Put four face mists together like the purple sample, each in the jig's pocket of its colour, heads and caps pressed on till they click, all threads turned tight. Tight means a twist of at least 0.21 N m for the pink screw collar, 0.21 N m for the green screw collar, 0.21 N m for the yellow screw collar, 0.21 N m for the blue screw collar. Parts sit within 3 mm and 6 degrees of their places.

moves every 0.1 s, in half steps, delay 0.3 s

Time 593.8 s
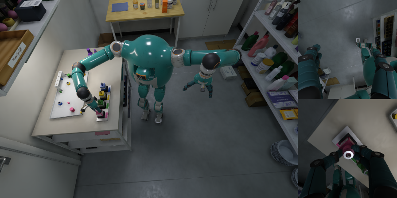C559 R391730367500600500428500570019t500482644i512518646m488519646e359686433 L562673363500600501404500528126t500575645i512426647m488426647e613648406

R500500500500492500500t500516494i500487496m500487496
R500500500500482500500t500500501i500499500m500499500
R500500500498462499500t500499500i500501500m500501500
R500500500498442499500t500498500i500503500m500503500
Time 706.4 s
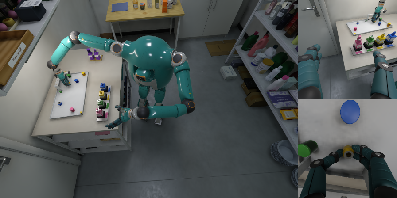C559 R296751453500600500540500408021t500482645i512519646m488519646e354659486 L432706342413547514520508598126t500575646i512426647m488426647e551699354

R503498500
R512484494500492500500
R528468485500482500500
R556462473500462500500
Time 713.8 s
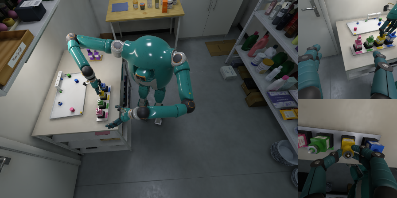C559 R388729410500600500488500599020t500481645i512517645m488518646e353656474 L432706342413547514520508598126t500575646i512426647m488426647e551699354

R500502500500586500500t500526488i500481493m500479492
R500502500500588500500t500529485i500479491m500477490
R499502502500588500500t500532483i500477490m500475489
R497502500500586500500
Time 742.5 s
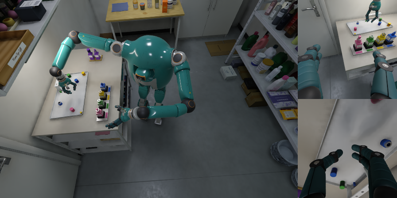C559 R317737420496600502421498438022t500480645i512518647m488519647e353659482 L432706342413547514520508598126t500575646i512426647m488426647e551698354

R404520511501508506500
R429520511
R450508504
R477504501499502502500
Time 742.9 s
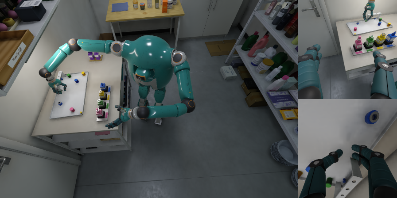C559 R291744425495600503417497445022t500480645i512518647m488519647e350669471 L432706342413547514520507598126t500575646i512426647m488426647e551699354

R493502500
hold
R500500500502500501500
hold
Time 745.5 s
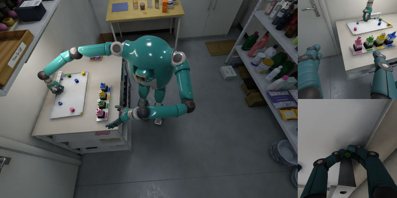C559 R285751428494600505413497451008t500486646i512507647m488516647e350677464 L432706342413547514520508598126t500575646i512426647m488426647e551698354

Rm500496499
Rm500496499
R498496499m500495499
R500492497
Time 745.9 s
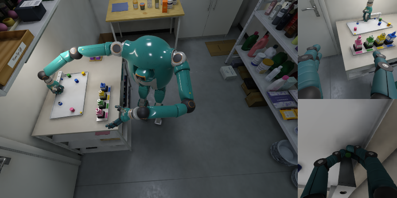C559 R285752428494600505413497451005t500489645i512505646m488515647e350677464 L432706342413547514520508598126t500575646i512426647m488426647e551698354

R507492493
R515494489
R526496487
R536498487
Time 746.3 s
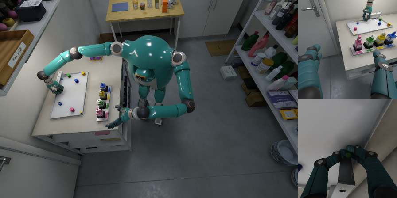C559 R286750427494600505413497451005t500489645i512505646m488515647e350677465 L432706342413547514520508598126t500575646i512426647m488426647e551698354

R541500490
R541502495500500497500
R530504496
R515506496
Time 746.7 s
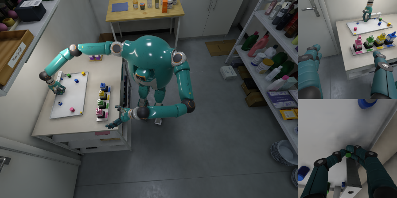C559 R294750425493600505413497451005t500489645i512505646m488515647e350672470 L432706342413547514520508598126t500575646i512426647m488426647e551698354

R504506498
R501506498
R500504500
hold
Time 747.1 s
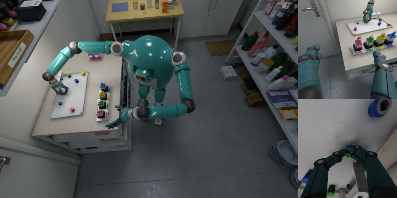C559 R297751424494600505413497451005t500489645i512505646m488515647e350671472 L432706342413547514520508598126t500575646i512426647m488426647e551698354

hold
hold
R500502500
R500504500
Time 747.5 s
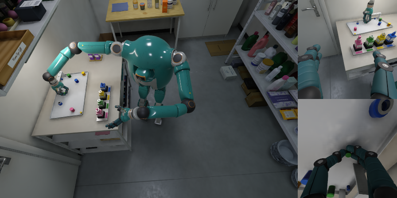C559 R297751424494600505413497451005t500489645i512505646m488515647e350671472 L432706342413547514520508598126t500575646i512426647m488426647e551698354

R500504500
hold
hold
R500502500t500501500m500497499
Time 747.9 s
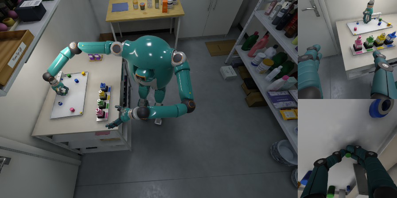C559 R297752424494600505413497451005t500489645i512505646m488515647e350671472 L432706342413547514520508598126t500575646i512426647m488426647e551698354

Rt500500501m500500501
Rt500498500i500502500m500502500
R500502500t500497500i500503500m500503500
Rt500495499i500505500m500504499
Rt500492500i500511500m500506499
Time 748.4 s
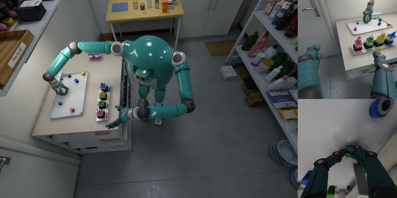C559 R297752424494600505413497451006t500488645i512506646m488516647e350671472 L432706342413547514520508598126t500575646i512426647m488426647e551698354

Rt500491501i500510501m500503500
Rt500492501i500508501m500500501
R500500500t500494501m500498500
Rt500495501
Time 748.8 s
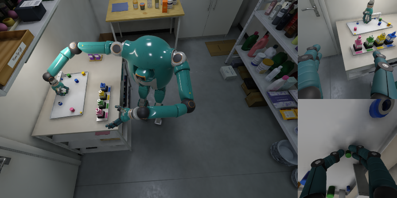C559 R297752424494600505413498451019t500482644i512515646m488521646e350672472 L432706342413547514520508598126t500575646i512426647m488426647e551698354

hold
Rt500499501m500499500
Rt500503499i500498499m500497499
hold
Rt500503499
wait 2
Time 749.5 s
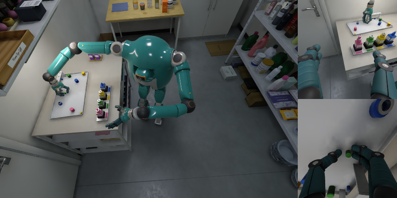C559 R297752424495600505413498451021t500479645i512517646m488517646e350671472 L432706342413547514520508598126t500575646i512426647m488426647e551698354

R499498504499500502500t500502500i500497500m500498500
R497496508497500500500t500505499i500495499m500496499
R497498508491500499500t500500501i500501501m500501501
R497500508487500498500t500499501i500501501m500501501
R498500506491500499500t500502500i500499500m500498500
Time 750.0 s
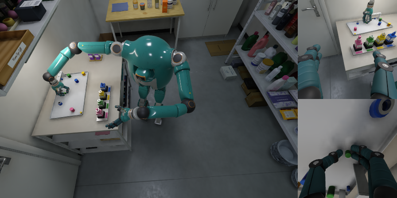C559 R297751425494600504413497451016t500482644i512514645m488515646e350671473 L432706342413547514520508598126t500575646i512426647m488426647e551698354

Rt500500501i500502501m500501501
hold
hold
R502500501t500504500i500496500m500496500
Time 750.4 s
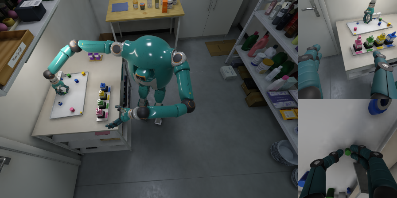C559 R296751426495600498413495451015t500483645i512514646m488515646e351670476 L432706342413547514520508598126t500575646i512426647m488426647e551698354

R503500502t500505500i500494500m500494500
Rt500505500m500494500
Rt500505500i500494500m500494500
Rt500501500i500494500m500499500
Ri500497500m500499499
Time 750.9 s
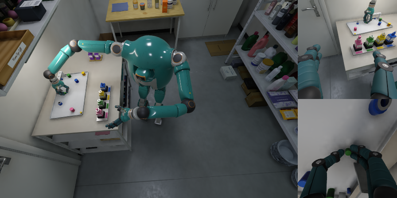C559 R297751426495600498413495451010t500486646i512512647m488512647e351669476 L432706342413547514520508598126t500575646i512426647m488426647e551698354

Rt500505498i500498498m500495498
hold
hold
Ri500497499
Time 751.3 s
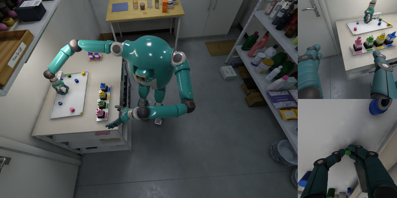C559 R297751426495600498413495451007t500486646i512509647m488511647e351669476 L432706342413547514520508598126t500575646i512426647m488426647e551698354

hold
hold
R514484498500492500500
R531470495500480500500
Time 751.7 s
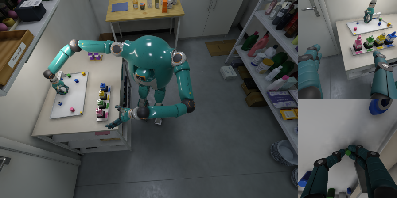C559 R297751426495600498413495451006t500487646i512509647m488510647e351669476 L432706342413547514520508598126t500575646i512426647m488426647e551698354

R555464492503456500500
R576468490504434501500
R584472489506420499500
R587474488506412499500
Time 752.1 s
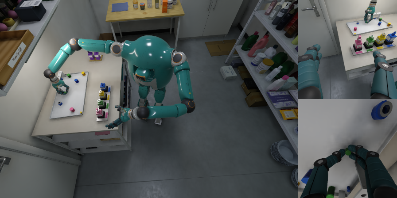C559 R303746425495600498423495437006t500487646i512509647m488510647e352664480 L432706342413547514520508598126t500575646i512426647m488426647e551698354

R584476486504408498500
R578478487505408496500t500505498
R575480484505408496500
R570480481504408498500
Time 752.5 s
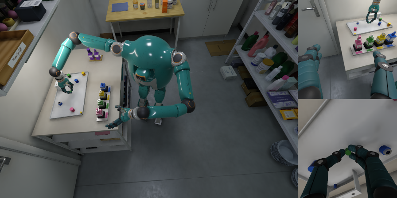C559 R320741423496600499468498405006t500487646i512509647m488510647e354657486 L432706342413547514520508598126t500575646i512426647m488426647e551698354

R567480479504410498500m500495498
R566480476503408495500
R566480473503408495500
R562480471503410495500
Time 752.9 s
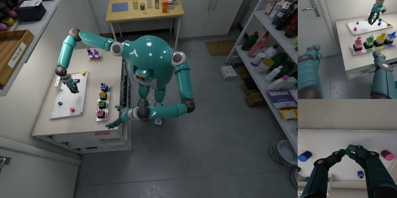C559 R337736419498600501544502410006t500487646i512509647m488510647e355654487 L432706342413547514520508598126t500575646i512426647m488426647e551698354

R561480470503408495500
R562480468501408496500e493508475 L496500502
R562480468501408496500 L482502512500502500500
R564478465500408493500 L464506526500506500500
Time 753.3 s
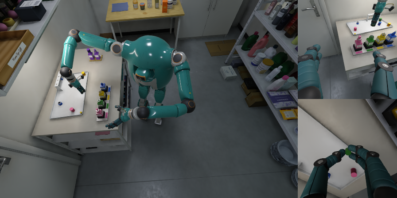C559 R352732413500600503592501460006t500487646i512509647m488510647e354657484 L432706342413547514520508598126t500575646i512426647m488426647e551698354

R565482463500408493500 L442512540500508500500
R565480460500408493500 L424512552500510500500
R567478457500408493500 L413512561500512500500
R570476454500410493500e497520432 L410514564500512500500
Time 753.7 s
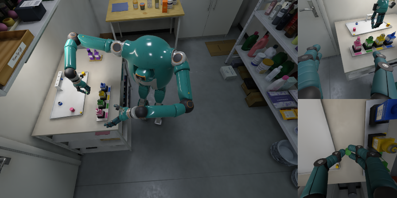C559 R366727406502600504596497528006t500487646i512509647m488510647e352660476 L424707347413547517523508597126t500575646i512426647m488426647e544699354

R571474452499416494500 L414514562500512500500
R567476454499426494500 L423512553500510500500
R557482462499444494500 L441508542500508500500
R540488472498464496500 L461506527500506500500
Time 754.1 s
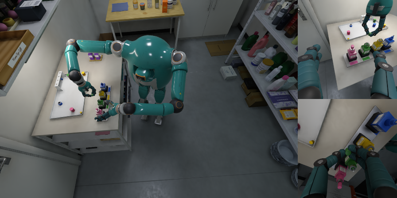C559 R379723397503600506564493577006t500487646i512509647m488510647e352664461 L407710359415547524531507595126t500575646i512426647m488426647e526699356

R520494485500482497500 L481502513
R505498496498494499500
hold
R500500500500500500500
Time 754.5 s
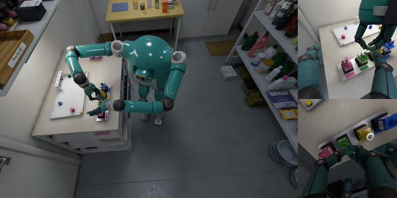C559 R389719390504600507531492595006t500487646i512509647m488510647e353667451 L396711367417547529537507593126t500575646i512426647m488426647e516699359

R500500500
hold
L500500500
hold
